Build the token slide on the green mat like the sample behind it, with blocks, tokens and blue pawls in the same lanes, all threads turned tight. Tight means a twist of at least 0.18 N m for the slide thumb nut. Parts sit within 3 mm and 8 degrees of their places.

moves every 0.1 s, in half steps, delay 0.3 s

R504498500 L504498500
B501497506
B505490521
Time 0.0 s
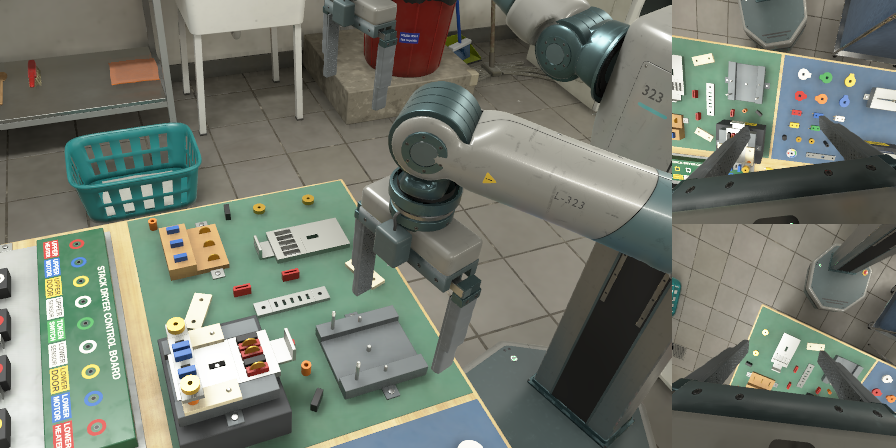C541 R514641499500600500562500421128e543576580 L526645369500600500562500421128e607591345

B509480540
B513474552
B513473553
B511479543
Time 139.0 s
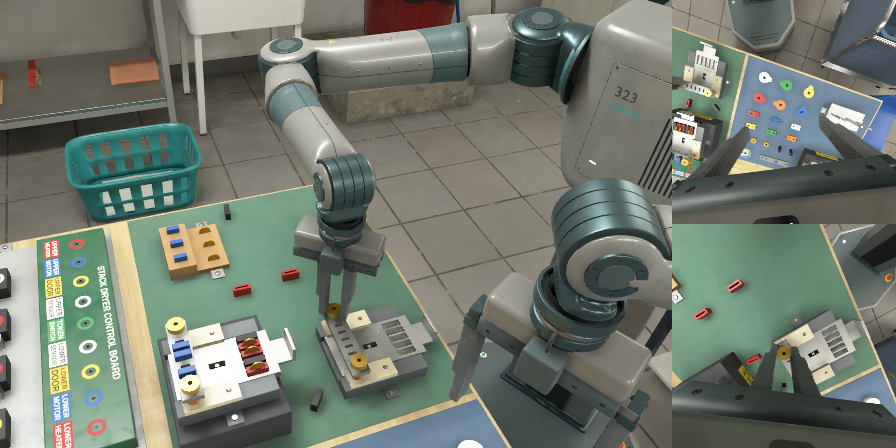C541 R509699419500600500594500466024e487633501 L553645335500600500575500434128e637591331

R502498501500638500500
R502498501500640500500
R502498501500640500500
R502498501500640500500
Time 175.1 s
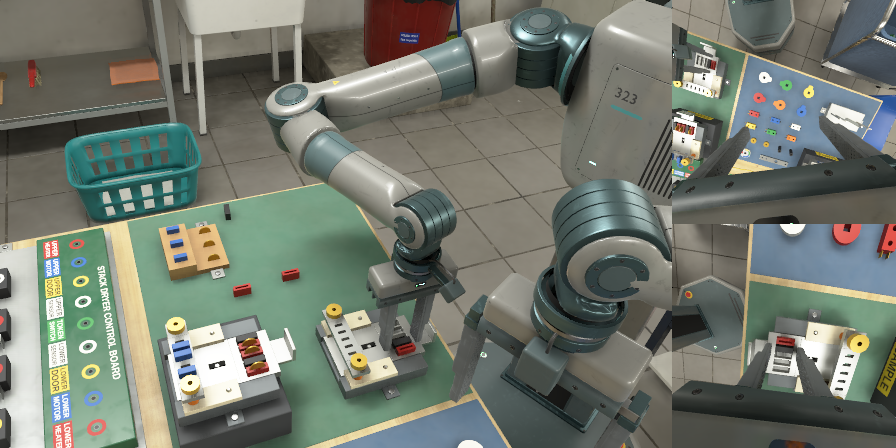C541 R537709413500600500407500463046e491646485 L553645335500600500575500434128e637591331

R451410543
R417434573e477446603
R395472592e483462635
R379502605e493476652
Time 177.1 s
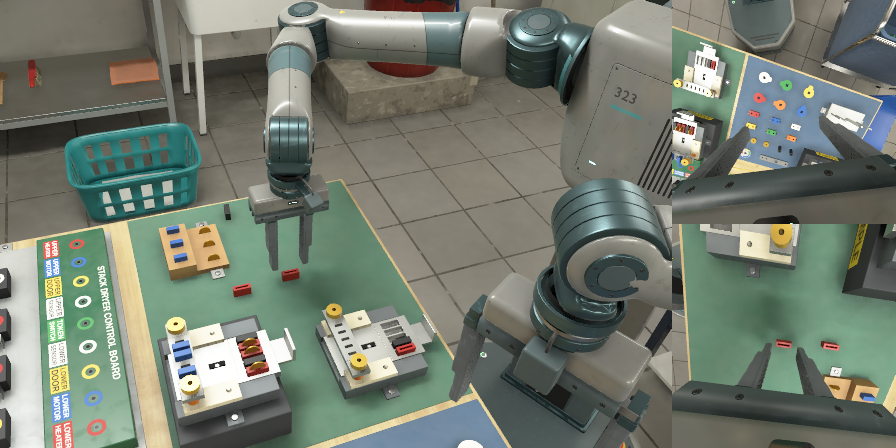C541 R488706454500600500407500464046e493632539 L553645335500600500575500434128e637591331

R503530499
R504520500
hold
hold
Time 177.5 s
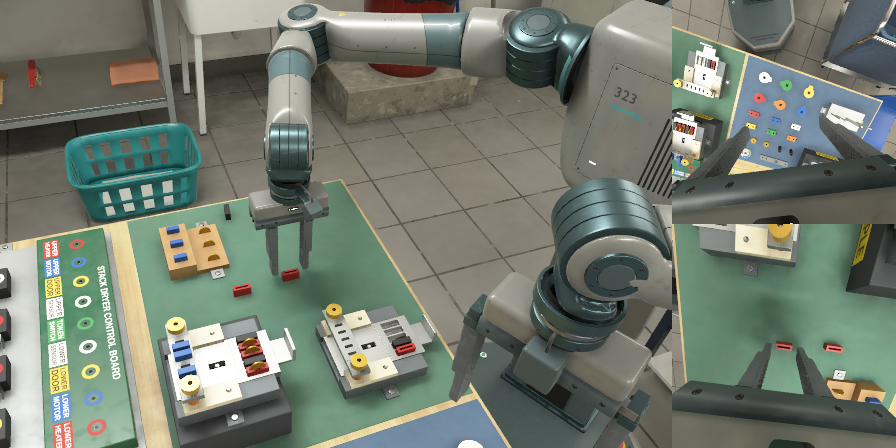C541 R488710454500600500406500465046e493634539 L553645335500600500575500434128e637591331

hold
R502498501499500502460
R502498501499500502460
R502498501500500500460
R503498499500500500490
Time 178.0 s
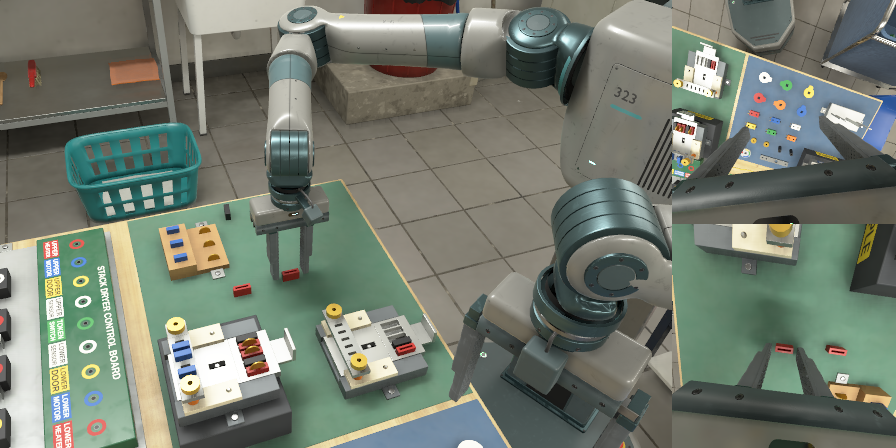C541 R489713454500600500406500465046e493635539 L553645335500600500575500434128e637591331

R503494499500500500490
R505474498500500500490
R511452494
R536436474497500501500
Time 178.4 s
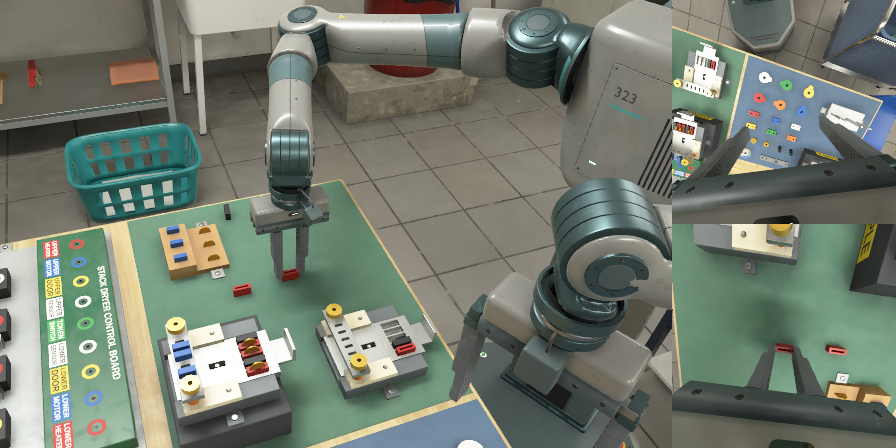C541 R489713454500600500406500465031e493635539 L553645335500600500575500434128e637591331

R567436451494500500500e487490458
R595452428491498501500e482500437
R611468415489498500500
R620482408489498500500
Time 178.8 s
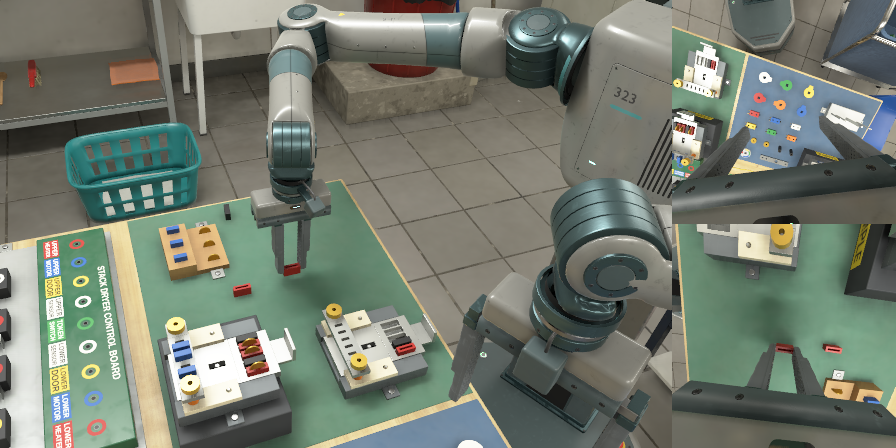C541 R490707453500600499406500465031e492633538 L553645335500600500575500434128e637591331

R624488405487500499500
R623490407487500499500
R622492411487498499500
R610498419487498499500
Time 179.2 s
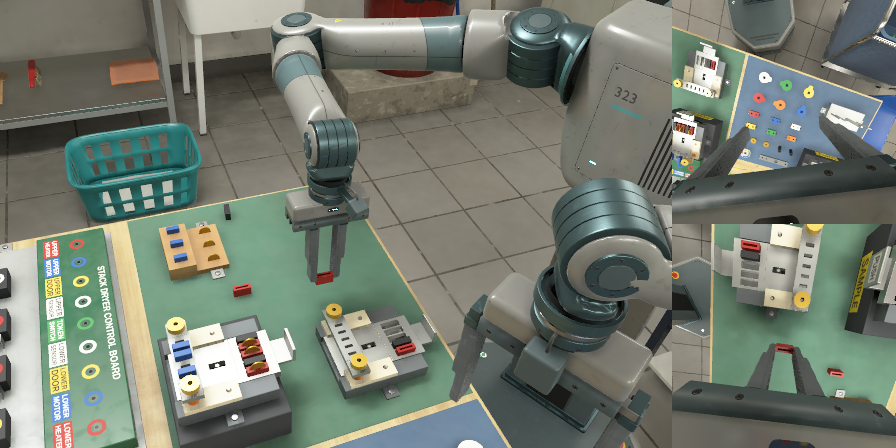C541 R507701440499600494407497464031e489634527 L553645335500600500575500434128e637591331

R594508430489498500500e503530405
R570518448e505526429
R548524465494500500500
R526524482
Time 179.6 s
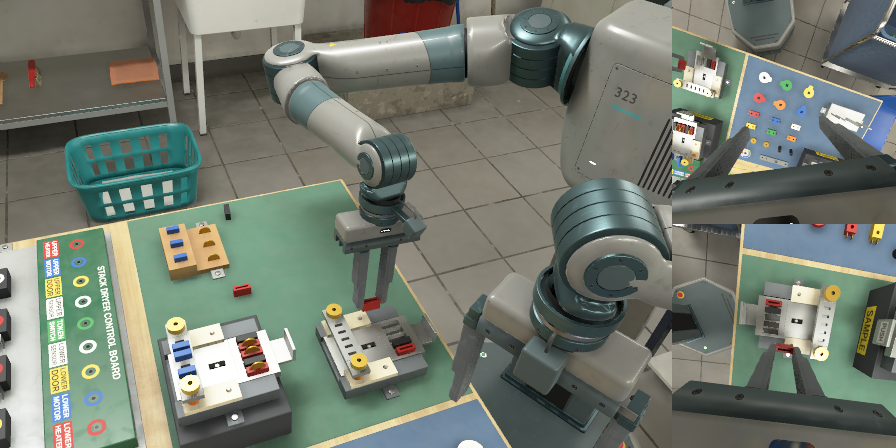C541 R526700425499599487407495464031e488640508 L553645335500600500575500434128e637591331

R513520494
R504512500
R502506501
hold
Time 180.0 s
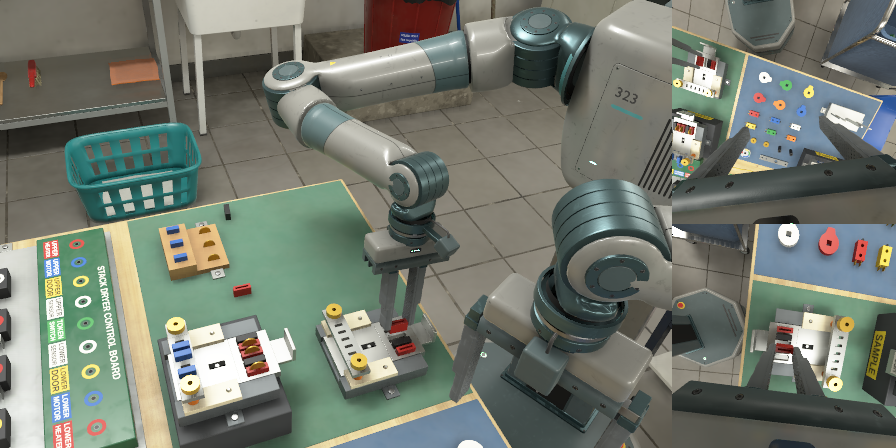C541 R536703417500599483407494464031e489644499 L553645335500600500575500434128e637591331

hold
hold
R502500501
R503502499
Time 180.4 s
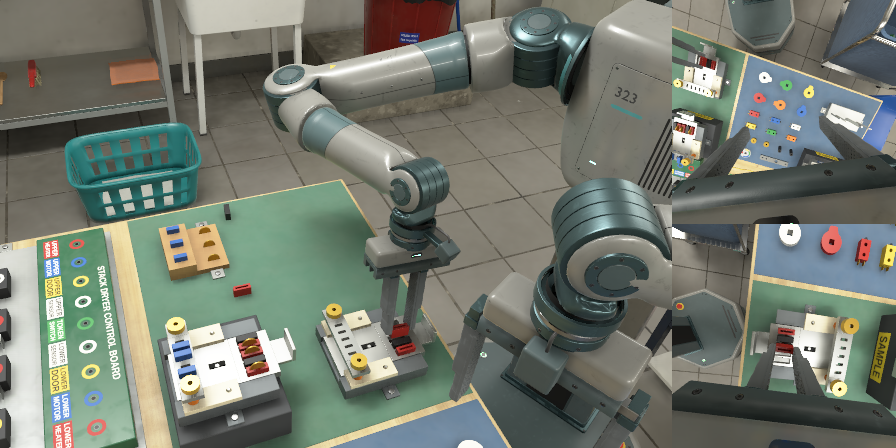C541 R536705417500599483407493464031e489645499 L553645335500600500575500434128e637591331

R501508498
R501508496
R501506498
R503502503
R503500508502500501500
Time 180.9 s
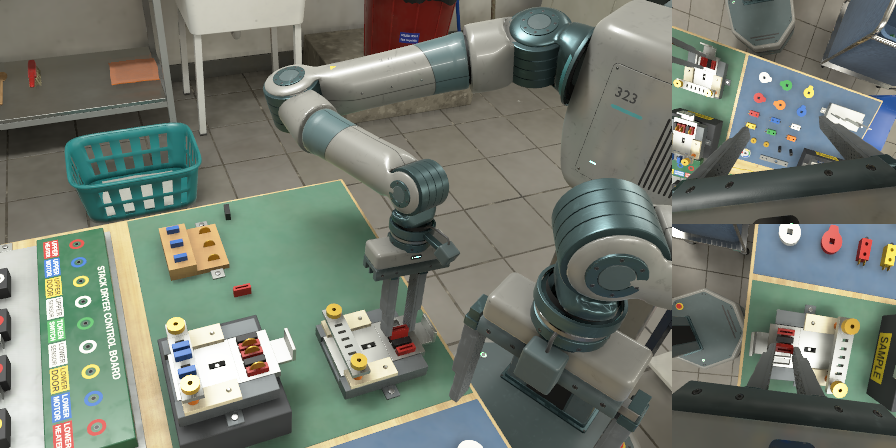C541 R536706417500599483407493464031e489646499 L553645335500600500575500434128e637591331

R505500509508500501500
R505500504517498500500
R504500501526498500500
R504502500529498498500
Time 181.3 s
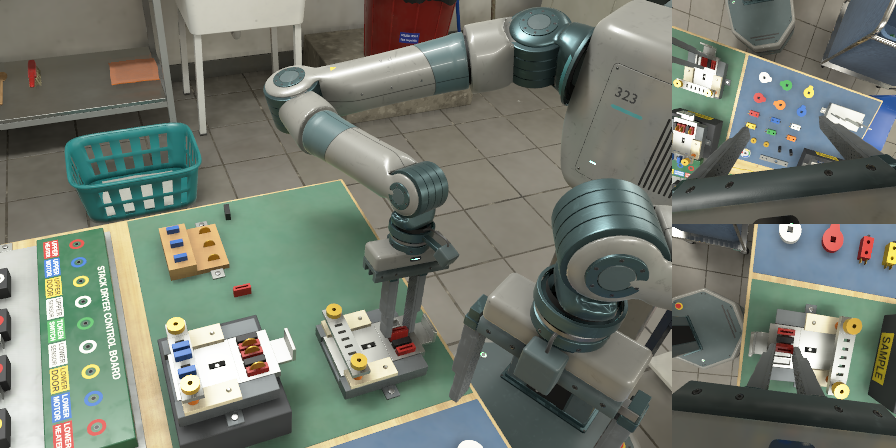C541 R536707417500599483407493464031e490646499 L553645335500600500575500434128e637591331

R503504499522500500500
R503506499
R503506499
R502508501
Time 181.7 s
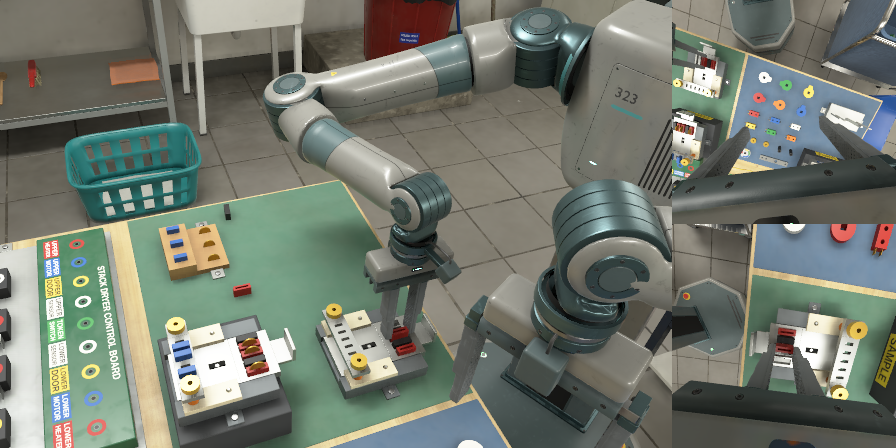C541 R536707417500600497407499463031e490645492 L553645335500600500575500434128e637591331

hold
hold
hold
R503500499500500500515
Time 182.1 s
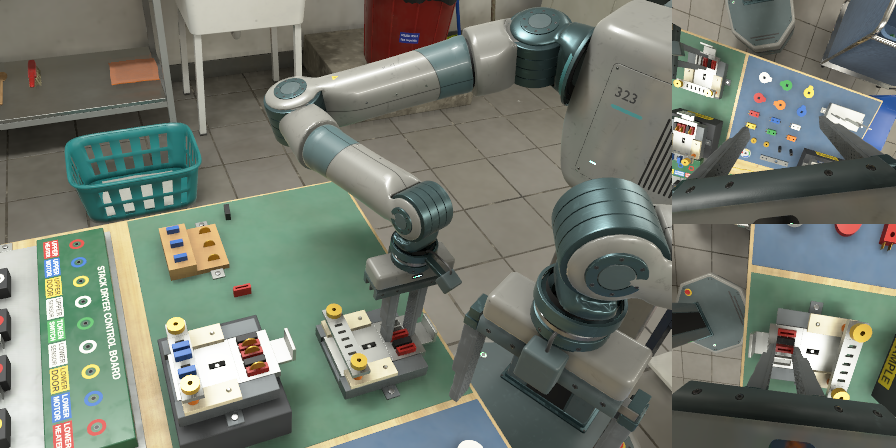C541 R536709417500600500407500463031e491646488 L553645335500600500575500433128e637591331

hold
hold
hold
R502494501
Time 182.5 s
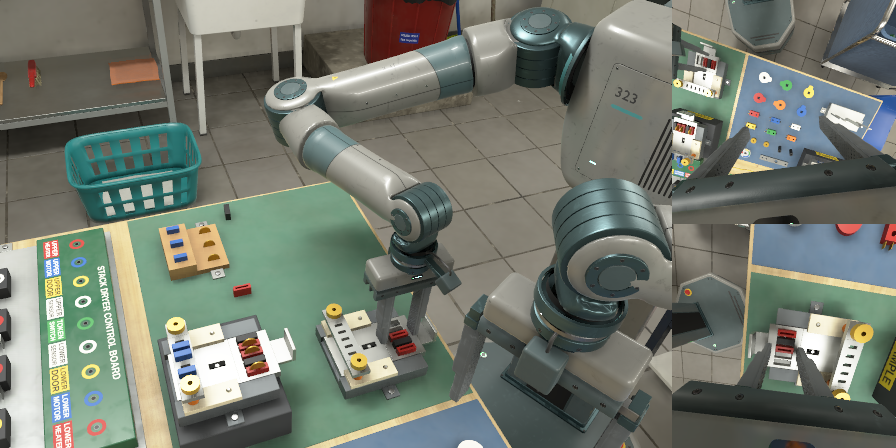C541 R536709417500600500407500463046e491646488 L553645335500600500575500434128e637591331

R502472501
R499444504
R474416511
R443404525
R400426540500502500500
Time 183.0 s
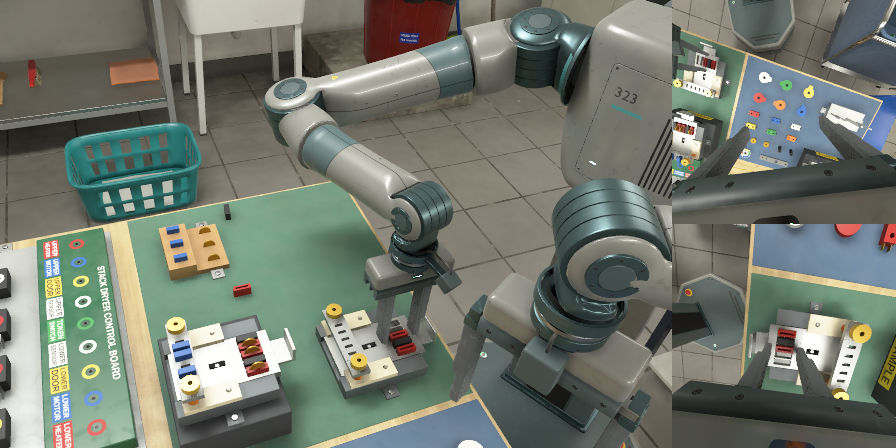C541 R536707417500600500407500463046e491646488 L553645335500600500575500434128e637591331

R372460552
R353492560
R346506562502502501500e498478609
R344510563
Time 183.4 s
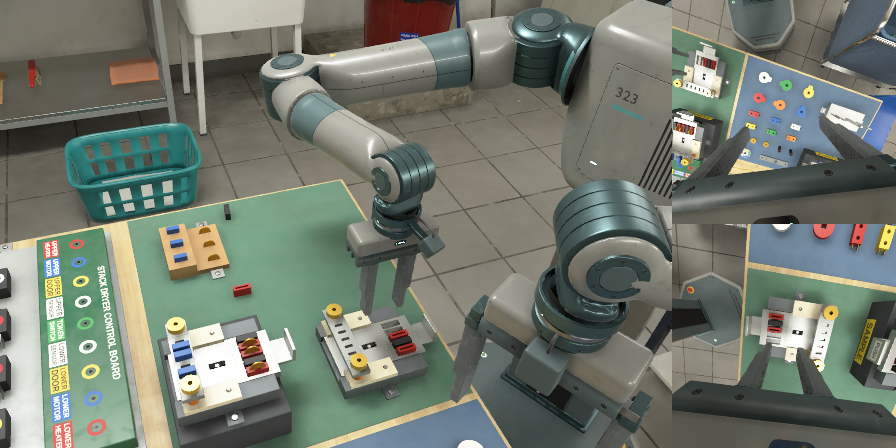C541 R526694421500600499407500463046e488637494 L553645335500600500575500434128e637591331

R345510561
R350512559499502502500
R357516557
R374526551
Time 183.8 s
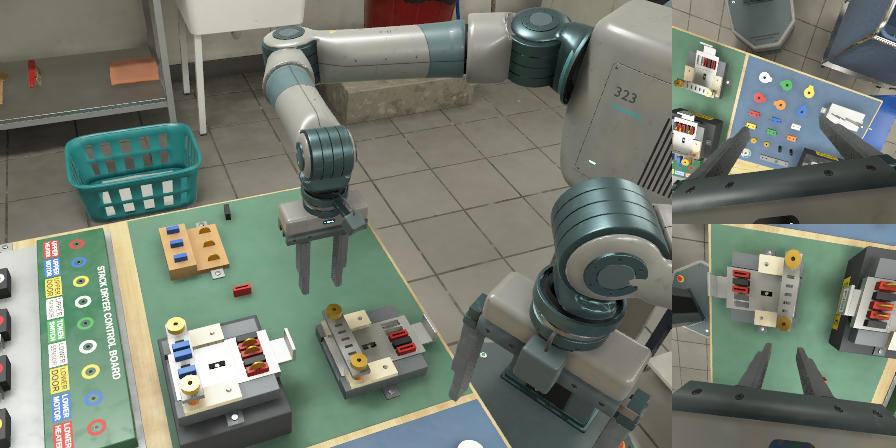C541 R500695431501600500407501464046e487633513 L553645335500600500575500434128e637591331

R395534542
R426542529
R454542518
R479534509
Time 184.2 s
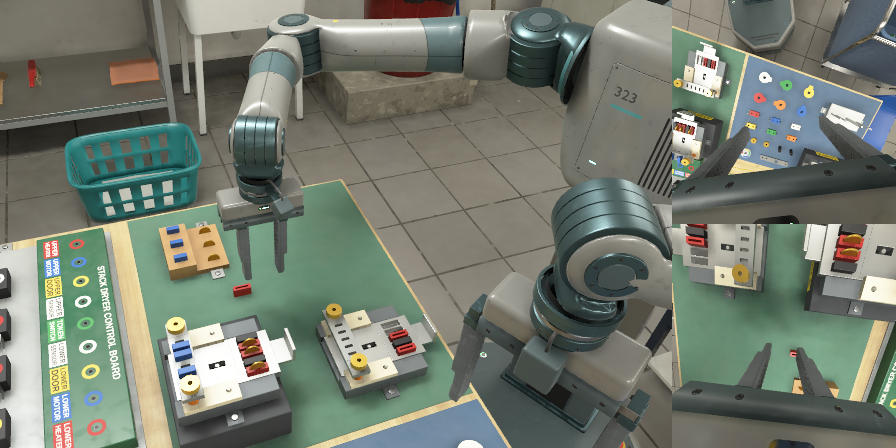C541 R476698440501600500406501465046e488632524 L553645335500600500575500434128e637591331

R492524503
hold
R503504499
hold
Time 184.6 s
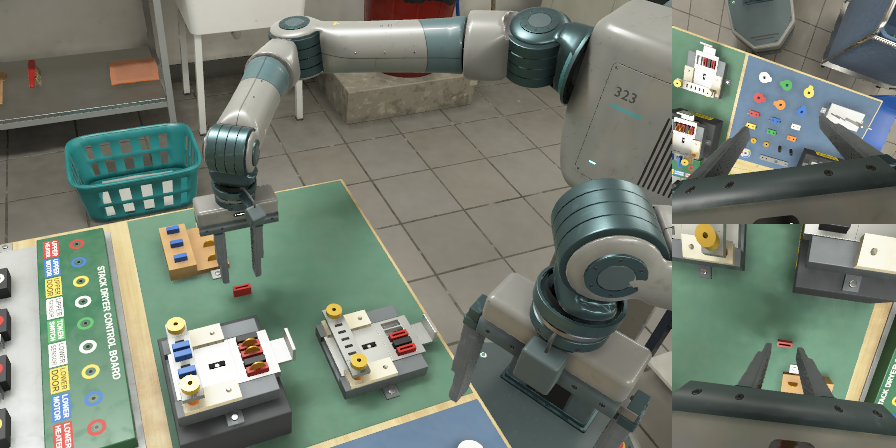C541 R468705443500600500406500465046e489634526 L553645335500600500575500434128e637591331

hold
hold
R504512501
R504524501500502500500
R504534501
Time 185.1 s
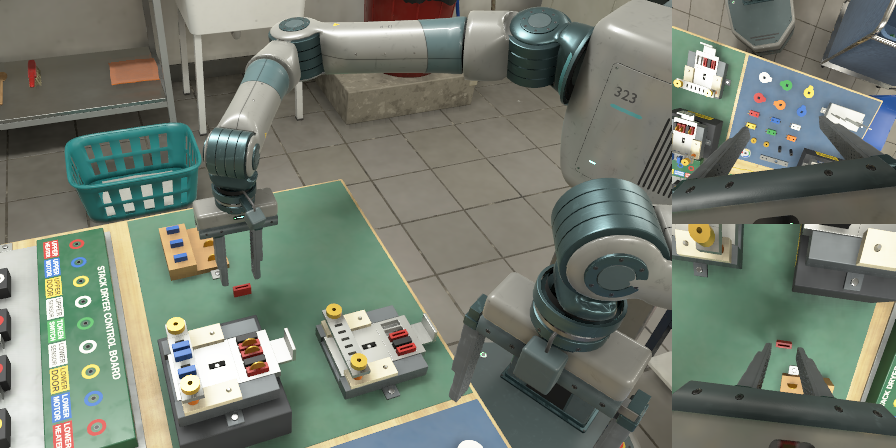C541 R467706443500600500406500465046e489635526 L553645335500600500575500434128e637591331

R502530501
R503520499
hold
hold
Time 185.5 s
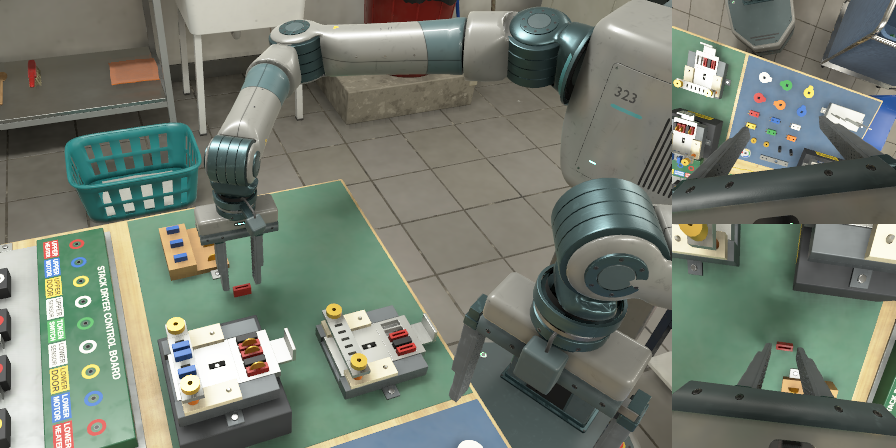C541 R468710443500600500406500465046e489636526 L553645335500600500575500434128e637591331

R504498501
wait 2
R502498501500500500460
R502498501500500500460
R502496501500500500460
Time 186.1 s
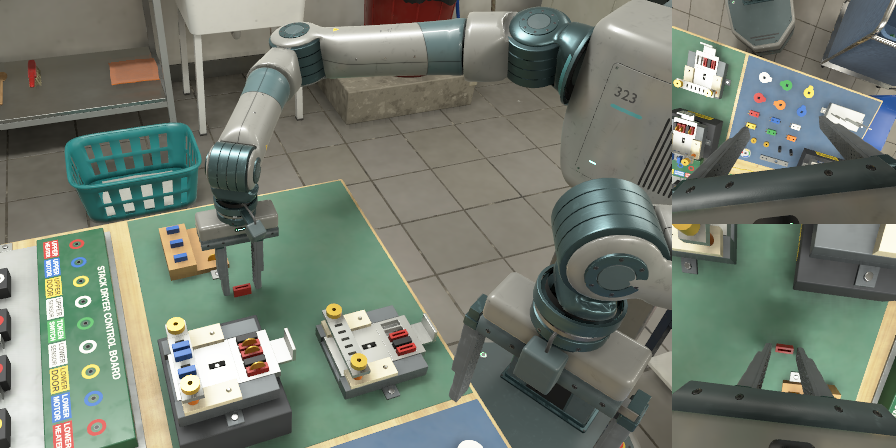C541 R468713443500600500406500466046e490637525 L553645335500600500575500434128e637591331

R503496499500500500490
R504482500500500500490
R507458498500500500490
R532436491
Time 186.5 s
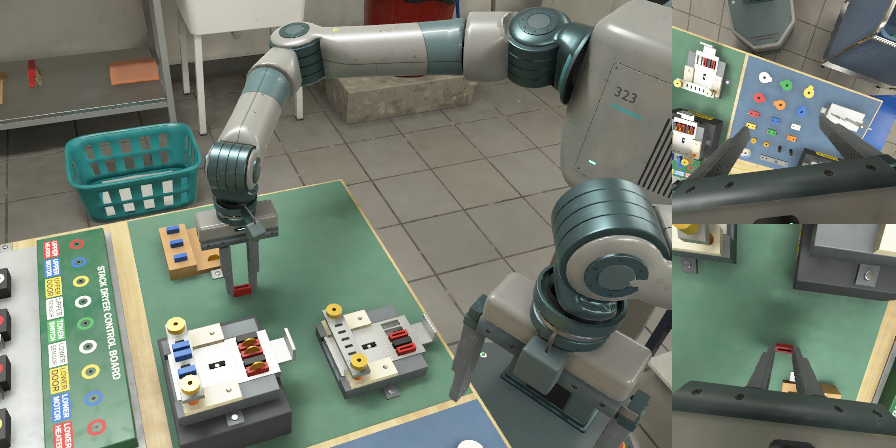C541 R468713443500600500406500466031e490637526 L553645335500600500575500434128e637591331

R570426476497498497500e494476489
R612434461495498496500e494484483
R641450453492498493500e494492476
R654464447493498491500e494502467
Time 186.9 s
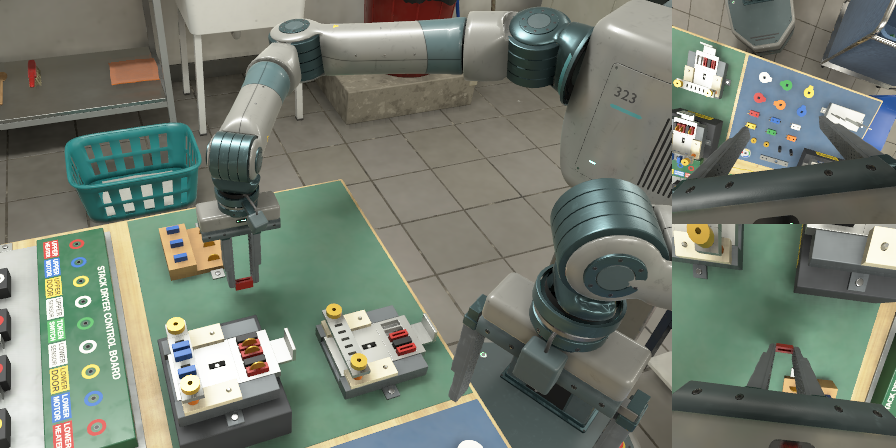C541 R470706442500600499406500466031e489635526 L553645335500600500575500434128e637591331

R659470447491498490500
R660472445491498490500
R661474446491498490500
R656480448493498491500
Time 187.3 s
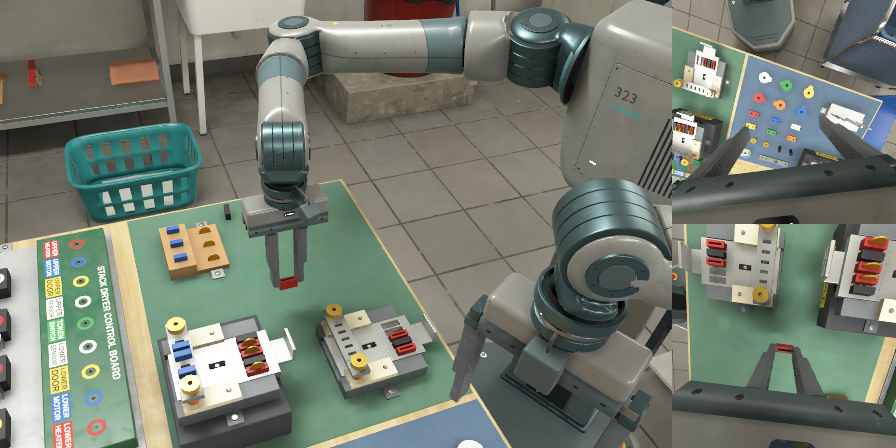C541 R492698435503600496407502464031e489633524 L553645335500600500575500434128e637591331

R646490452493498491500
R624506459495498491500
R599526468494498493500
R569540478
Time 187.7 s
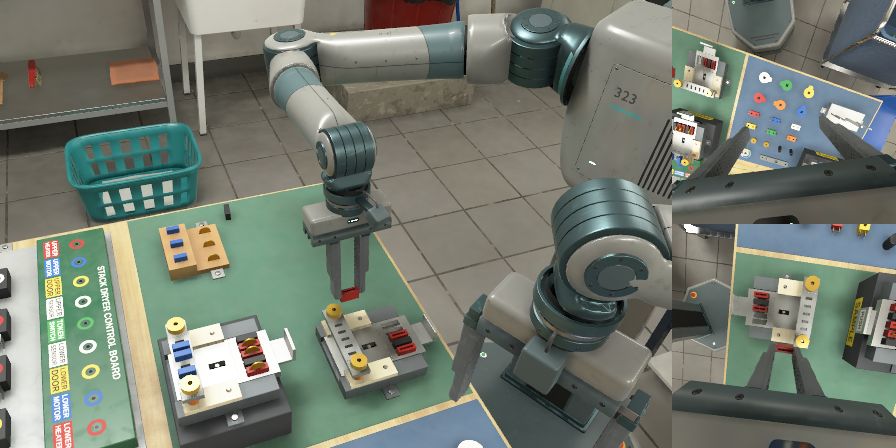C541 R518694426508599491407504463031e487635514 L553645335500600500575500434128e637591331

R542548487e506530479
R522544494e506524491
R510536497e503514497
R504522500e502512501
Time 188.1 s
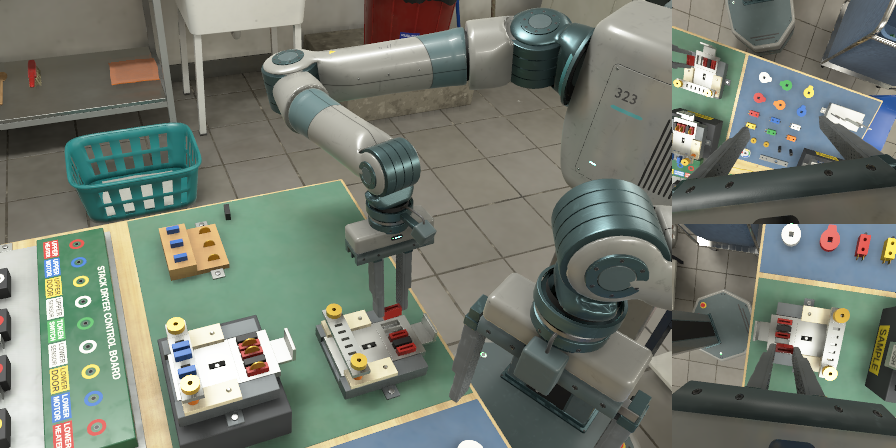C541 R533699420511599489408506462031e488640504 L553645335500600500575500434128e637591331

hold
R502504501
R502500501
hold
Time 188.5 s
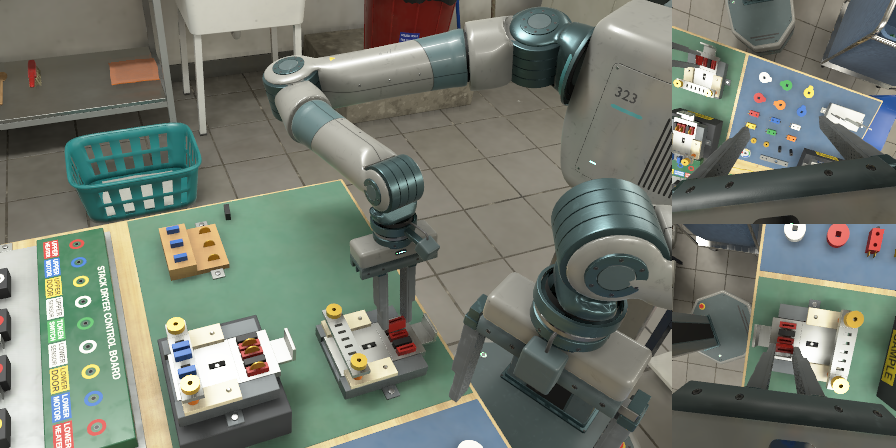C541 R535704420512599488408506462031e489643503 L553645335500600500575500434128e637591331

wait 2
R504502501
R504506501
R504508501
R502506501
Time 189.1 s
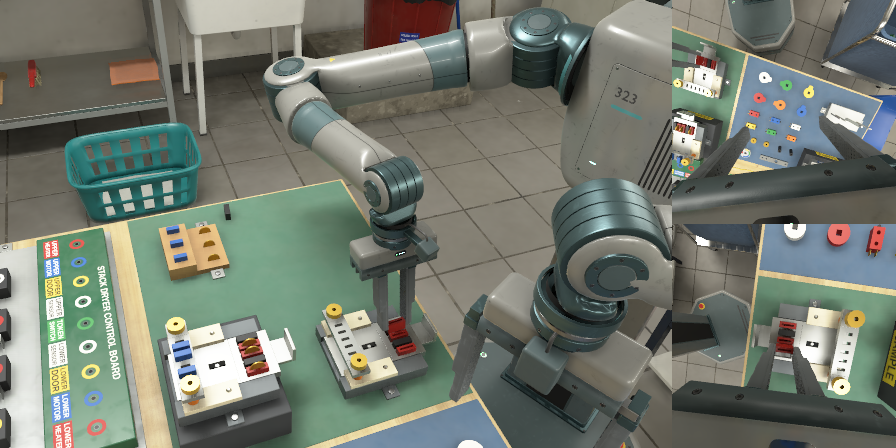C541 R535705420511599488408506462031e489644503 L553645335500600500575500434128e637591331

R499504504
R496502505
R497500503506500507500
R499498502513500511500
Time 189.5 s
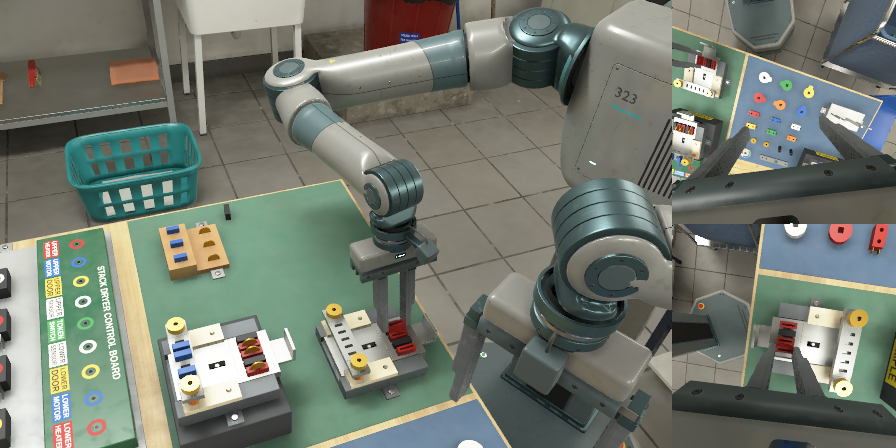C541 R535707420511599488408506462031e489645504 L553645335500600500575500434128e637591331

R502500501519500518500
R503502499520500519500
R504504500516500515500
R504506500
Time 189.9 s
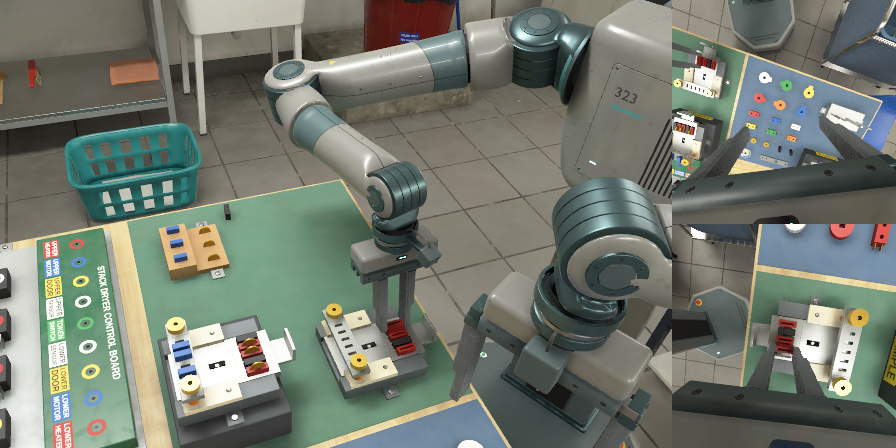C541 R534707420508599492407504462031e489644502 L553645335500600500575500434128e637591331

R504506500
R504508500
hold
hold
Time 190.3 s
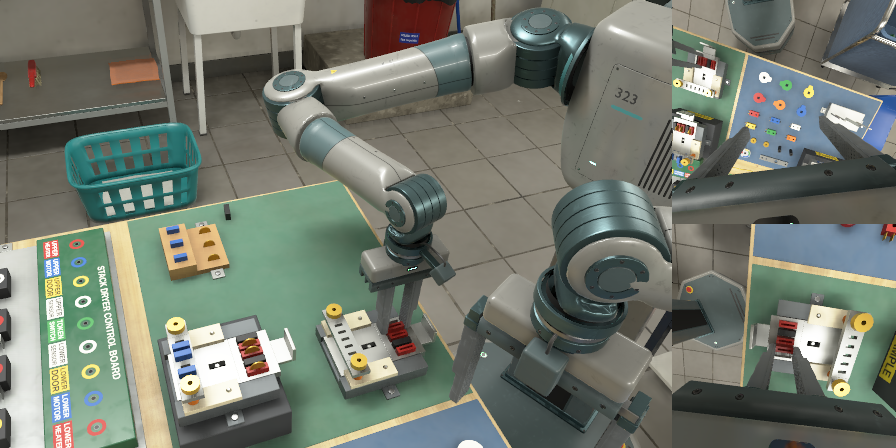C541 R535708420500600500407500463031e490644492 L553645335500600500575500433128e637591331

hold
hold
R502498501500500500515
hold
hold
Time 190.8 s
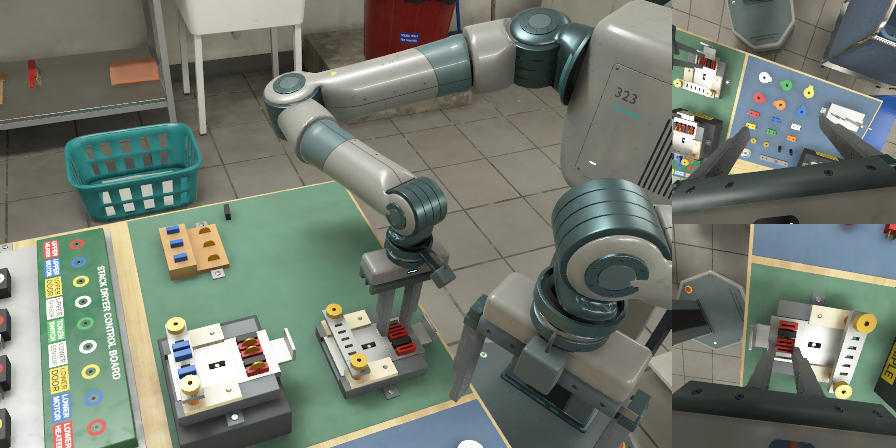C541 R535709420500600501407500463031e490645492 L553645335500600500575500434128e637591331

hold
R502484501
R501458503
R484438519497512501500
R453434548499530502500
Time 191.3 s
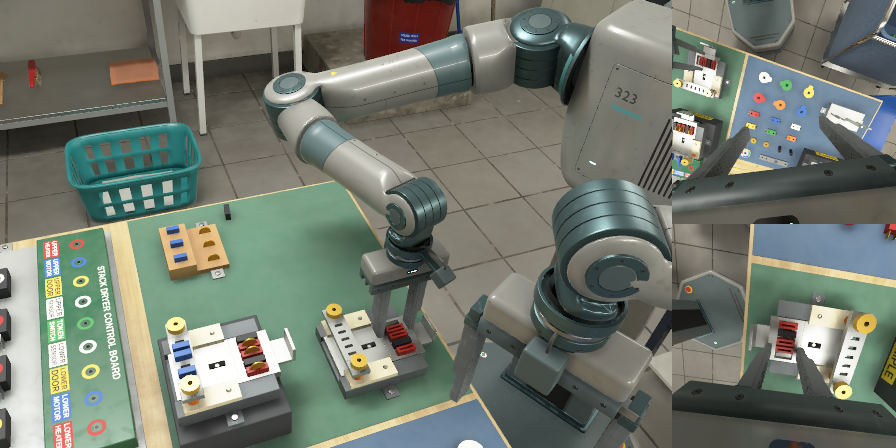C541 R535709420500600501407500463046e490645492 L553645335500600500575500434128e637591331

R423450579500550500500
R399474602500564500500
R389494613500570500500e504468659
R383504617500572500500
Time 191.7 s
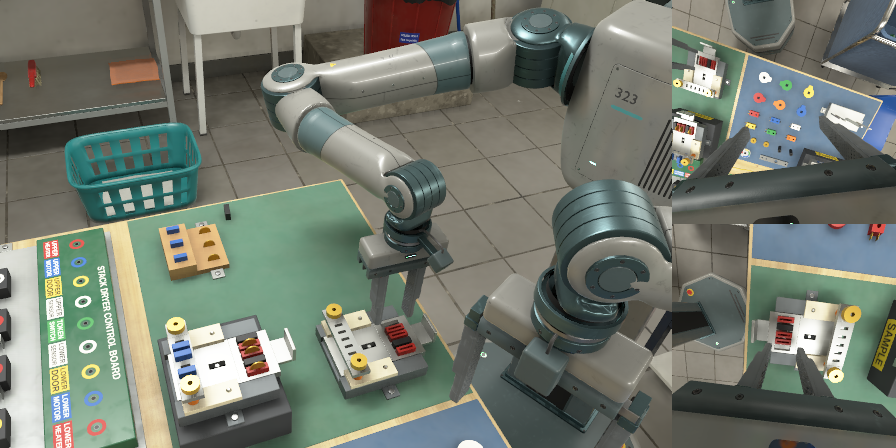C541 R532701423500600500405500468046e489641495 L553645335500600500575500434128e637591331

R383506617500574500500
R383508615500574500500
R383508615502574501500
R383508617502572501500
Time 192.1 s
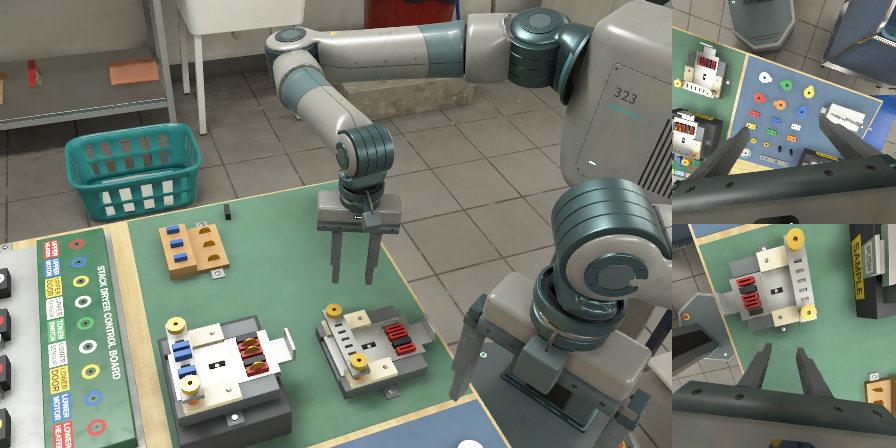C541 R517698438500600500400500501046e488635521 L553645335500600500575500433128e637591331

R383506617501572503500
R383506617501574503500
R383506615499574502500
R383508615499572502500
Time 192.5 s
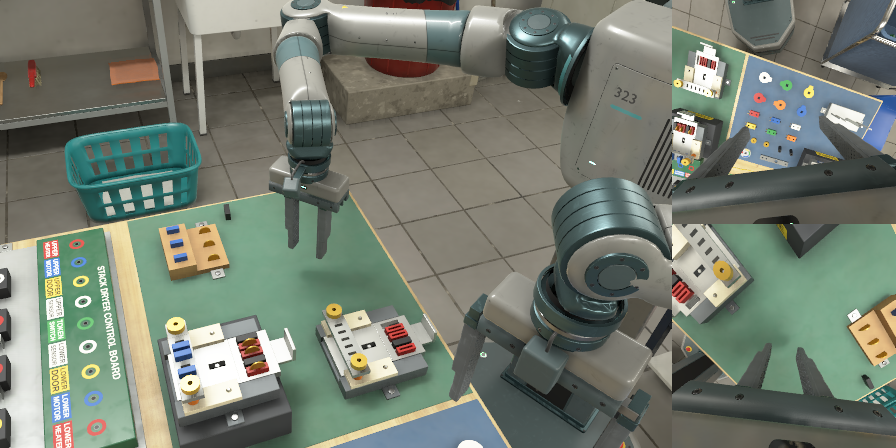C541 R494700459501600500412501547046e494630544 L553645335500600500575500434128e637591331

R390508609501568503500
R400510600502562501500
R416512583501552503500
R436514563501540503500
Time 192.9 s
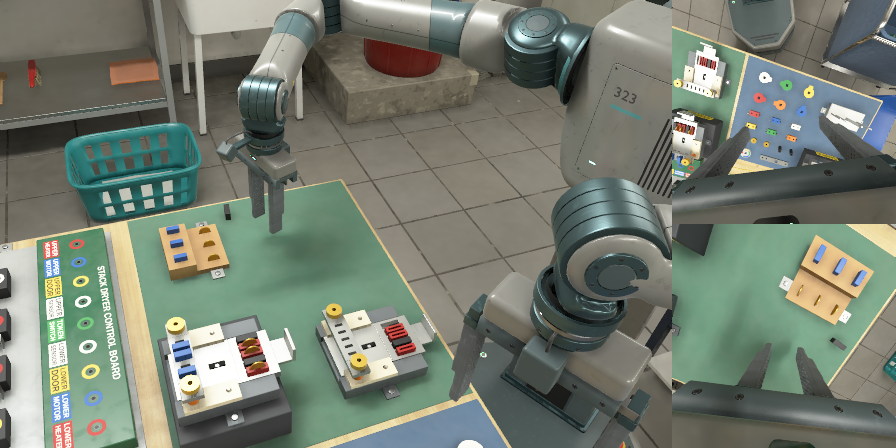C541 R474702478501600499439501579046e501625559 L553645335500600500575500434128e637591331

R459514544501528503500
R480512524
R491508512
R499502504500502500500
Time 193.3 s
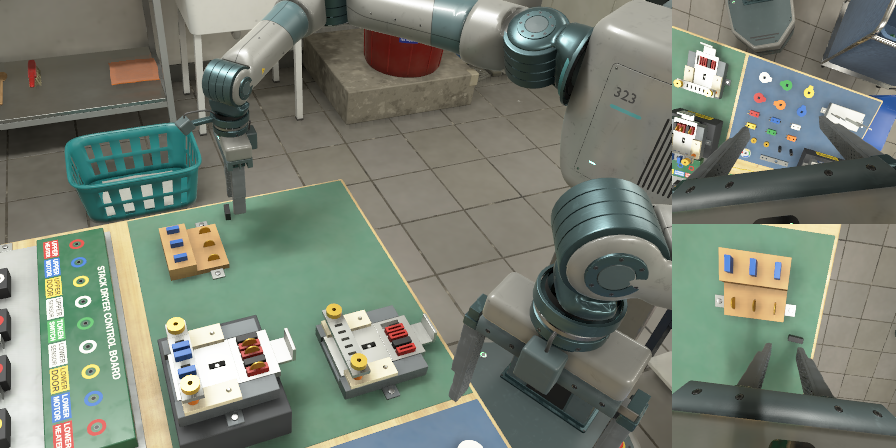C541 R458704493501600500468500595046e504623564 L553645335500600500575500434128e637592331

hold
hold
hold
hold
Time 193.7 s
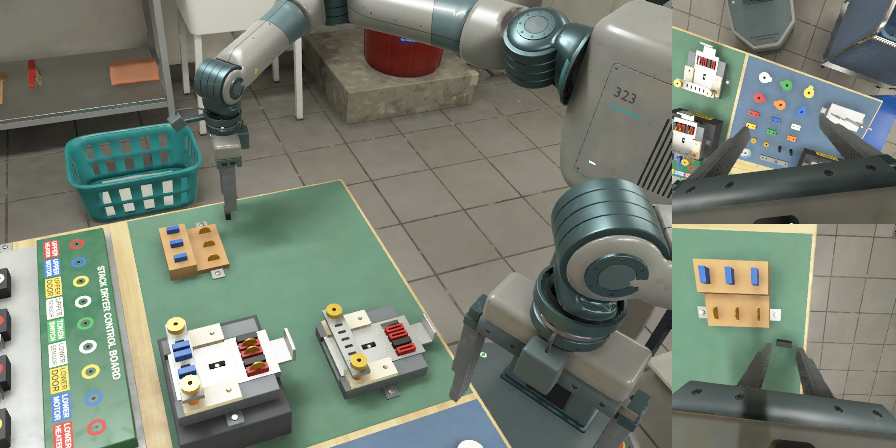C541 R455706496500600500474500597046e504623565 L553645335500600500575500434128e637592331

hold
hold
R505498498
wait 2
R502496501
R502496501
hold
